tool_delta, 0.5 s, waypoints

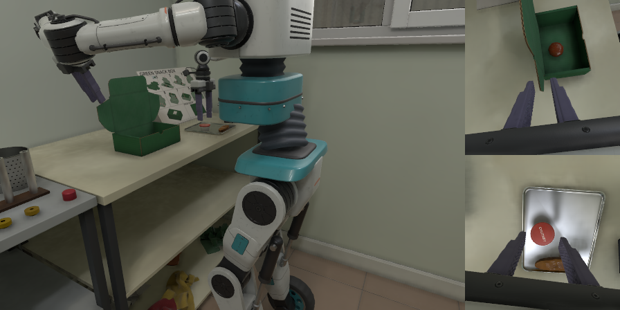R -131 293 1377, 0 100 0, 50 0 87, 61. L -468 156 1051, 21 88 42, 87 3 -50, 30. Base. Camera 1143, 0 33 94, 100 1 0

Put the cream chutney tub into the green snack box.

R501499533500500500500 B500500500
